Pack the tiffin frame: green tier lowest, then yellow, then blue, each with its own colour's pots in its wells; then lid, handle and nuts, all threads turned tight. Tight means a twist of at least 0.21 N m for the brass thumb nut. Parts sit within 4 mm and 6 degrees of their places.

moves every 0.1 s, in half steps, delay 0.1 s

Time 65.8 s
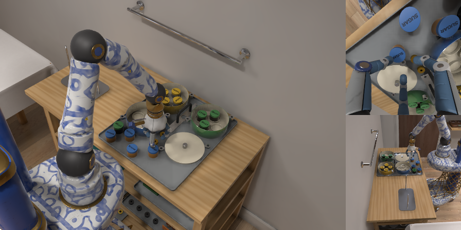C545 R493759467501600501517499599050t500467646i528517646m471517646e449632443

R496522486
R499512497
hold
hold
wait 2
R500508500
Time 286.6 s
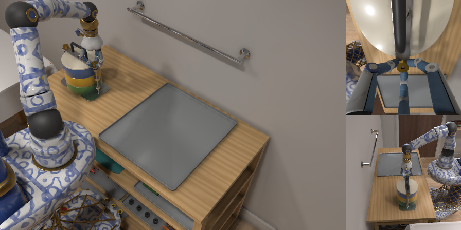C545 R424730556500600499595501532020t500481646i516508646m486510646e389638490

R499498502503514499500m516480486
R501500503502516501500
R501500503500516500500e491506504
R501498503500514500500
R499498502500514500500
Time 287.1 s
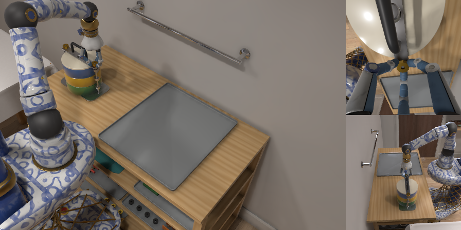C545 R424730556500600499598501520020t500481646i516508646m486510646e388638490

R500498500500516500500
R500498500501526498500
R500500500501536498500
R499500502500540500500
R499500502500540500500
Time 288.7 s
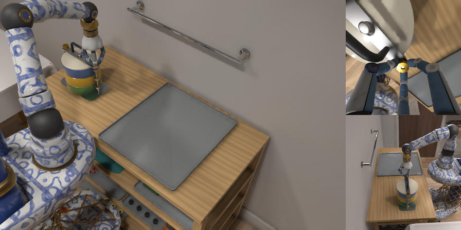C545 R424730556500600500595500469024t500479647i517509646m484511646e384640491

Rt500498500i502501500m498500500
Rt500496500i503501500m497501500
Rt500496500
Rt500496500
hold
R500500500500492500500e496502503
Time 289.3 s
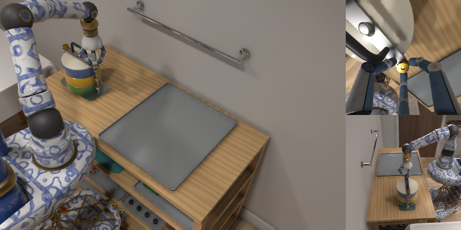C545 R424731556500600500595500469031t500475646i520510646m481512646e384640491

R500500500500452500500e507496499
R500500500500408500500
R502498501500386500500t500501500
R502498501500382500500
R500500500501382498500i500501500m499500500
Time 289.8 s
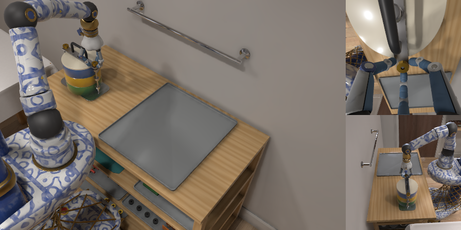C545 R424730556500600499589501545031t500475646i520510646m481512646e390637489

R498500499501390498500i501501500e521490491
R499498502500430500500i501502500m498500500
R499498502500474500500
R500500500
hold
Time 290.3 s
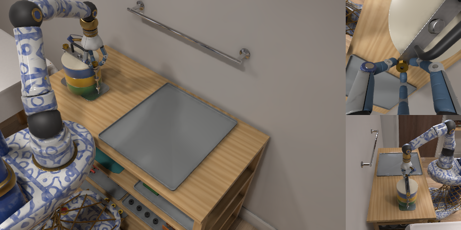C545 R424730556500600500553500585033t500475646i521512646m479512646e393636488

Rt500502500i498499500m502499500
Rt500504500i497498500m504498500
hold
Rt500502500i497498500m504497500
Rt500499500i497498500m504497500
Ri497498500
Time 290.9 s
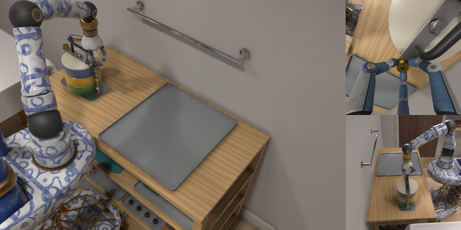C545 R424730556500600500554500584026t500478647i518510646m483510647e393636488

Rt500501500i500499500m501499500
Rt500510496i491495495m510494494
Rt500517493i482490490m519489489
Rt500519491i478488486m524486484
R500498500500502500500
R500498500500516500500
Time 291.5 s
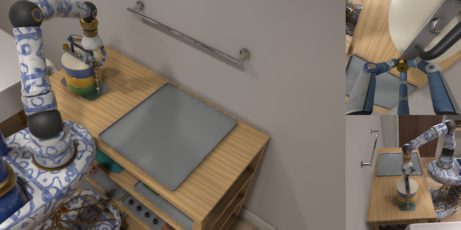C545 R424731556501600500554500584021t500479646i515508645m485508646e393636488

R500498500499532502500m521488486
R500498500499538502500t500520490i476488484m524486484
R500498500500540500500t500517492i478491487m520486487
R500498500500540500500
R500498500500540500500i477494488m518484487
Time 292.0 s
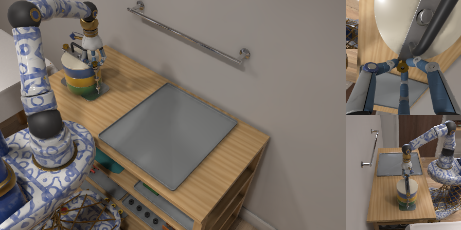C545 R424731556500600499579501562020t500480646i517505645m487512646e391637489

R500498500500540500500t500518491i473494485m520481484
R500498500500540500500t500520489i470494483m522478482
R501498498500540500500t500522488i468494481m523475479
R501498498500538500500i468496481e485506503
R501498498500530500500i467497481m520473480
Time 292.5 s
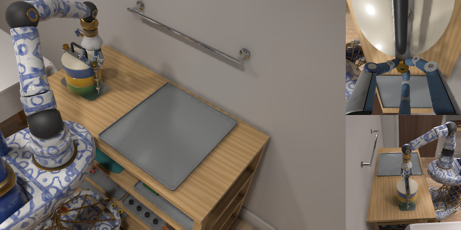C545 R424731556500600499595501530020t500481646i517503645m491514645e389638490

R500498500500520500500i467498481m518471481
R501498498500516500500t501521488m517471481
R500498500501514498500i471493482m515471481
R500500500500494500500
Rt501522488i473491483m516471481
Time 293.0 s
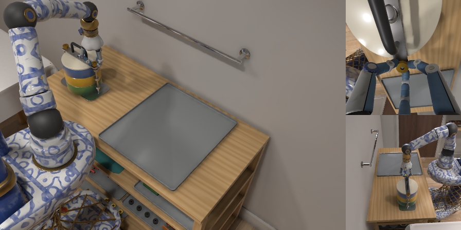C545 R424731556500600499598500521019t500480645i511511644m487512646e388639490

Rt501522488i477489484
Rt501522488i480488486m520474481
hold
R497500496500510500500t501524487i479486484m523473478
R497500496500524500500t501525486
R497500496500534500500m522472477
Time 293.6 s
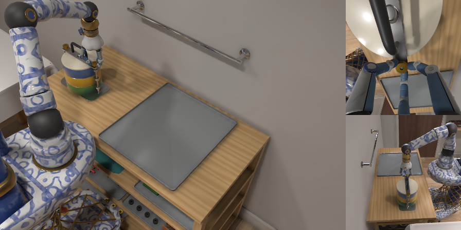C545 R425731556500600499599501515019t500479646i510510644m487511646e388639490

R497500496500538500500
R497498496500538500500
R497498496499538502500
R496500498499538502500
R500500500500498500500
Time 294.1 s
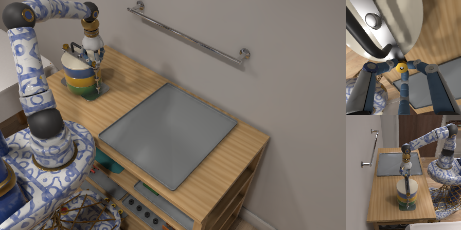C545 R425731556499600499598501482019t500479646i513509644m490512645e386640491

R500498500m518469479
hold
hold
hold
Rt501526485i477488485
hold
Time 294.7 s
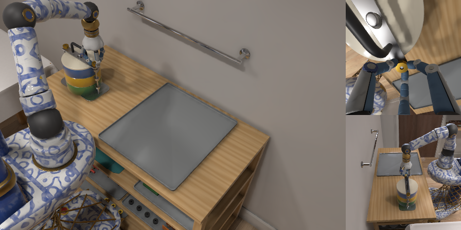C545 R425731556499600499600501490019t500479646i512509644m489511645e387639491

Rm518469478
hold
hold
Rt501527485i478488486m517469479
hold
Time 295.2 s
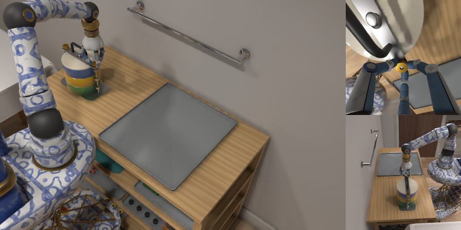C545 R425731556499600499600501490019t500479646i512509644m489510645e387639491

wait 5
Rt501527484i479487486
hold
hold
Rt500517492i487492493m513480489
Rt500503499i497499499m502496499
Rt500499500i500501500m499500500
Rt500499500i501501500m499500500
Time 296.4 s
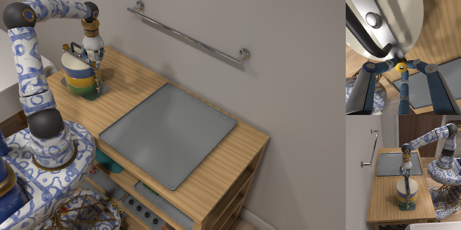C545 R425730556499600499599501490021t500477646i513509645m488512646e387639491

Rt500498499i501501499m498500499
Rt500498500i502501500m498500500
Rt500497500i502501500m497500500
Rt500499500i502501500m497500500
R500494500t500501500
R500482500i503501500m496501500
